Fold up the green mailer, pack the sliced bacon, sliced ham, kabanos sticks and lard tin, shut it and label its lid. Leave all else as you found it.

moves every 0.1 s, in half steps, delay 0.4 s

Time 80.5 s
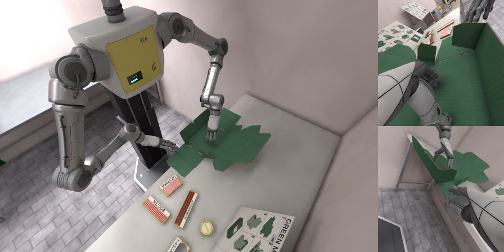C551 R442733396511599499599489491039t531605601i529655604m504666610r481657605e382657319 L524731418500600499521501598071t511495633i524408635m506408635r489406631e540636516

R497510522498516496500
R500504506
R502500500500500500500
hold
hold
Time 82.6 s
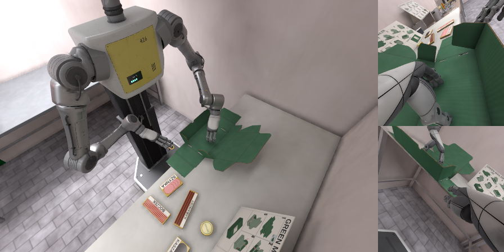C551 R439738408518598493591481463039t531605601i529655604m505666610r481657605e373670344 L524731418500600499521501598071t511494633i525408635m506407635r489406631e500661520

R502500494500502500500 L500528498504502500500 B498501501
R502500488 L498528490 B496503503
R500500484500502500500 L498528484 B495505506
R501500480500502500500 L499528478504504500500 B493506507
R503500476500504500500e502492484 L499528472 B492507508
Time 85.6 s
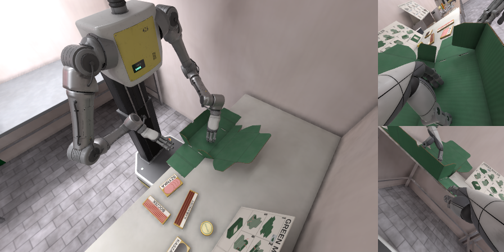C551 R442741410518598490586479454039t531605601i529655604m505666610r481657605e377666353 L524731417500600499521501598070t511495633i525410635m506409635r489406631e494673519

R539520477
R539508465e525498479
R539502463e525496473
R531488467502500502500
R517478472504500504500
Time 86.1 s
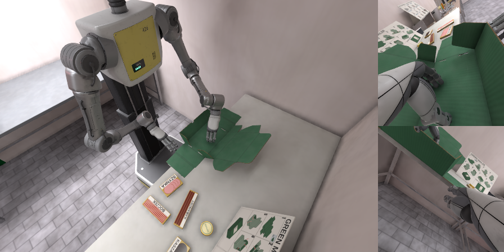C551 R451751416519597482571474435039t531605601i529655604m505666610r481657605e382675373 L524731418500600499521501598070t511494633i525408635m506408635r489406631e494673519

R503468476506496506500
R493464476504490506500
R487466474502480502500
R487470472502472500500e492464426
R489474470500466500500i500503496e500458418
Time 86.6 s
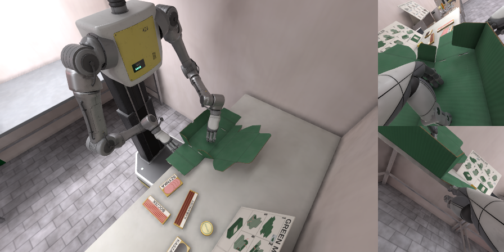C551 R459750408518597484572476435039t531605601i529654606m505665611r481657605e386673367 L524731418500600499521501598070t511494633i525408635m506408635r489406631e494673519

R491476470500464498500e504454420
R495478472500462498500i500504496
R499480474500462500500
R505480476500462500500i500502497
R509478478502462500500i500502497
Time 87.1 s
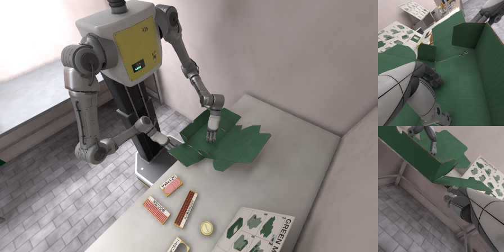C551 R455743401517598489584480449038t531605601i529653606m505666610r481657605e384666351 L524731418500600499521501598070t511494633i525408635m506408635r489406631e494673519

R513478482502462500500i501501498e528448441
R518478487502462500500e536450445
R524478491500462500500i503503495e537454453
R528480495500464500500i504504494e539460461
R536484505500468500500i505504494e545470471
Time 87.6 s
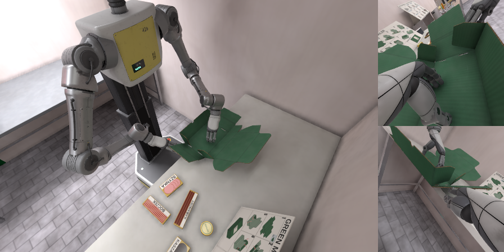C551 R455738395520598495596479480039t531605601i527654606m505666610r481657605e386653333 L524731418500600499521501598070t511494633i525409635m506408635r489406631e494673519

R540490515500472500500i505505493e547482483
R541496523500478500500i506505493e546496495
R537502525500486500500i506505492e540504503
R523504519500492500500i506505491
R512502510i507507489
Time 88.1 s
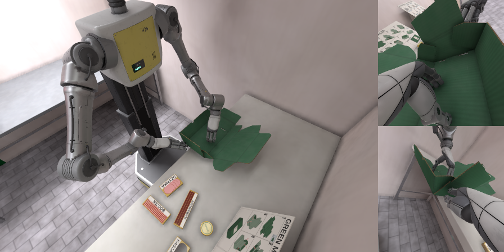C551 R461733393520598502597480511038t531605601i526652608m505666610r481657605e396642322 L524731418500600499521501598070t511495633i525409635m506408635r489406631e494673519

R506500504i507506489
R500500502500502502500i507504492
R476500489500512502500
R453502479498524502500i505501497
R447510482498532500500i503501498e441518516
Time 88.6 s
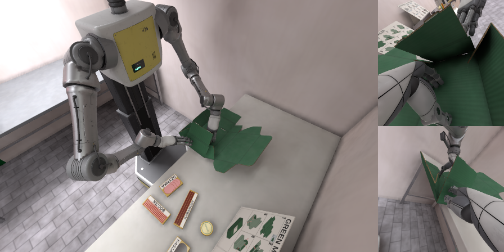C551 R467732397521598505595479522039t531605601i527655604m505666610r481657605e404642322 L524731418500600499521501598070t511495633i525409635m506408635r489406631e494673519

R456518493498536500500i501501500
R466522505498540502500i500500502
R466522513500538502500
R441516524500528500500i499499503e451534545
R415508531498518500500i496498504e443520536
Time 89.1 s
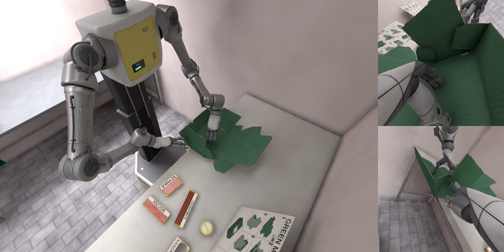C551 R460733394521598502597479507041t531605601i534659595m505666610r481657605e395644323 L524731418500600499521501598070t511494633i525409635m506408635r489406631e494673519

R403494537498510502500i496498504e439510528
R413480539500504506500i497497505e443504520
R461446537502502510500i498497504e470498507
R511416534502500516500e500498498
R541400531503500518500e520504497
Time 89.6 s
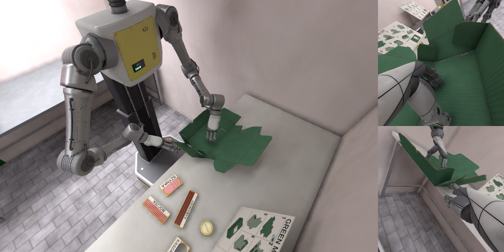C551 R446737398521598497596479481041t531605601i532659599m505666610r481657605e382652333 L524731418500600499521501598070t511494633i525409635m506408635r489406631e494673519

R545398531503500518500e530514505
R543398531503500518500e540522513
R541404527504500516500e545528521
R527438519502500510500
hold
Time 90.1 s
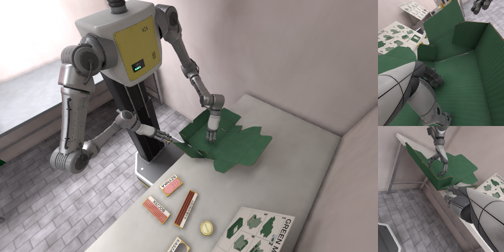C551 R438721407511599498597489479039t531605601i529655604m505666610r481657605e376653335 L524731418500600499521501598070t511494633i525409635m506408635r489406631e494673519

hold
hold
hold
hold
R506500500
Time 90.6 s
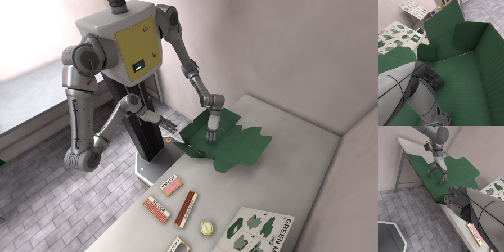C551 R445702413500600500598500478039t531605601i529655604m505666610r481657605e384658339 L524731418500600499521501598070t511494633i525408635m506408635r489406631e494673519

hold
hold
hold
L500498506
L500466506
L502424500t500499500i500499500
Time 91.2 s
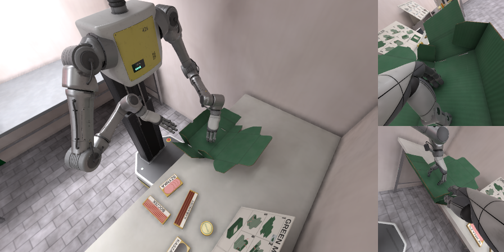C551 R445703413500600500598500478039t531605601i529655604m505666610r481657605e384658339 L524731418500600499521501598070t511494633i525409635m506408635r489406631e494673519

L502396504
L507394518t500501500e524486517
L521410537498498500500
L542448563496496502500
L560486584494496502500
L567506596494496502500e510462576
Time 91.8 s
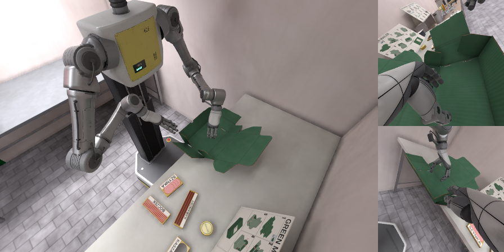C551 R446703413500600500598500478039t531605601i529655604m505666610r481657605e384658339 L525718418500600500521500598068t512491634i525407636m506407635r489406631e497671521

L567508598494496502500e506462572
L567508596494496502500e506460566
L567508596494496502500e506458562
L567508594494496502500
L565510594494494500500
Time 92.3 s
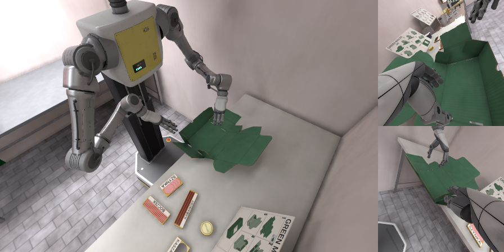C551 R446703413500600500598500478039t531605601i529655604m505666610r481657605e384658339 L536707434499600496519504598069t512492634i525406636m506407635r489406631e501664536

L565508594494494500500m500499500
L559508588494496500500
L538504555496498500500
L513500520
hold
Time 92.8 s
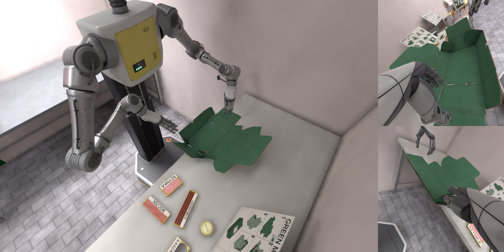C551 R446703413500600500598500478039t531605601i529655604m505666610r481657605e384658339 L554709459498599489515511598069t512492634i525406636m506407635r489406631e503653551

L496498498
hold
Lt502489502i501490499m500496501r500499500
Lt506464501i502475495m500482500r499489500
Lt511436491i503452480m500458495r498473498
